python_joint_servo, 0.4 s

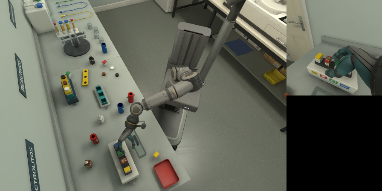R joints 152 -48 110 96 103 46 -25, 623 -143 142, 46 45 -76, 71 -71 1, 40, tips 13 13 104, 18 66 105, 4 66 105. Torso joints 515. Base. Camera 849 -17 1041, -53 -15 -84, -33 94 4
arm.servo_j([2.656, -0.836, 1.917, 1.671, 1.799, 0.806, -0.444])
arm.gripper.move(0.040)
arm.move_thumb(0.013, 0.013, 0.104)
arm.move_index(0.018, 0.066, 0.105)
arm.move_middle(0.004, 0.066, 0.105)
torso.move(0.515)
base.move(0.000, 0.000, 0.000)

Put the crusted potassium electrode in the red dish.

arm.servo_j([2.832, -1.019, 2.026, 1.385, 1.838, 0.785, -0.326])
arm.gripper.move(0.034)
arm.move_thumb(0.013, 0.018, 0.104)
arm.move_index(0.018, 0.062, 0.105)
arm.move_middle(0.004, 0.062, 0.105)
